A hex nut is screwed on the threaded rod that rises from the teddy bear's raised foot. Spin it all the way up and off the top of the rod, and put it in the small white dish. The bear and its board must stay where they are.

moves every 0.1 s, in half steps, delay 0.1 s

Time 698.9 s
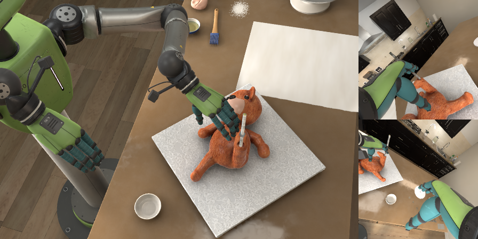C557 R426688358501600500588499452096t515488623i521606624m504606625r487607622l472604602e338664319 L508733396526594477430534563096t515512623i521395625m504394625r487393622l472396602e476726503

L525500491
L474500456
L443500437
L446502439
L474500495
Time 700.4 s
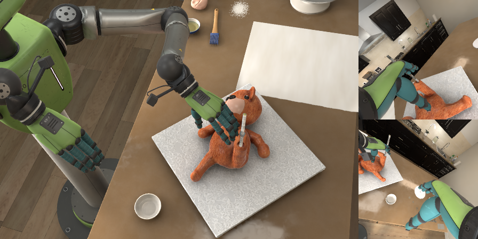C557 R426688357501600500588499452096t515488623i521606624m504606625r487607622l472604602e338664319 L507732392526594477430534563096t515512623i521395625m504394625r487394622l472396602e477727499

L564500538
L526500493
L474500456
L446500437
L446502442
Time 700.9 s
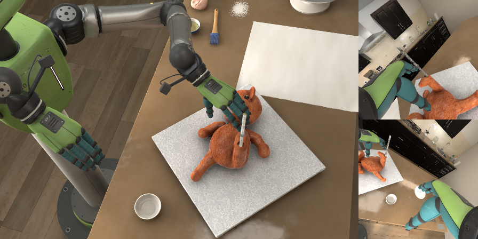C557 R426688358501600500588499452096t515488623i521606624m504606625r487607622l472604602e339664319 L513732398525594477430534562096t515512623i519398625m504394625r487393622l472396602e476726504

L475500496
L511498554
L549498567e489492563
L564500538e493490535
L525500491
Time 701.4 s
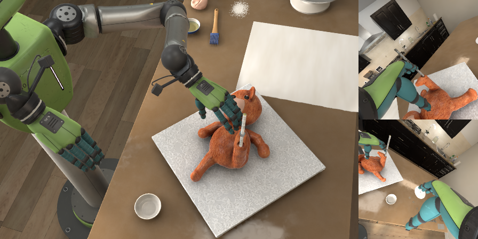C557 R426688358501600500588499452096t515488623i521606624m504606625r487607622l472604602e338664319 L511732400526594477430534563096t515512623i521395625m504394625r487393622l472396602e476726506

L472500458
L444500438
L448502441
L475502496
L509500553r501497499
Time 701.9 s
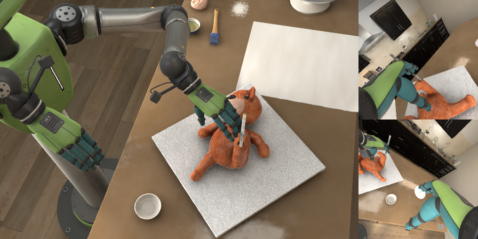C557 R426688358501600500588499452096t515488623i521606624m504606625r487607622l472604602e338664319 L507732391526594477430534562096t515512623i521395625m504394625r487396622l472396602e477726498

L548498566
L567500541e491492537
L549500518
hold
L502500501
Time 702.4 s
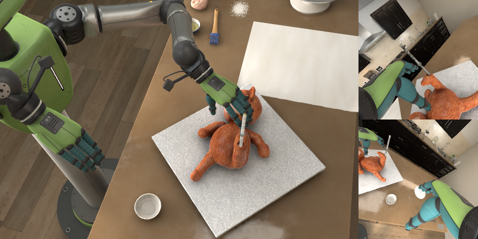C557 R426688358501600500588499452096t515488623i521606624m504606625r487607622l472604602e338664319 L517732402525594477430534563096t515512623i521395625m504394625r488393621l472396602e475725508

hold
hold
hold
L476502476
L451504449
L443502437
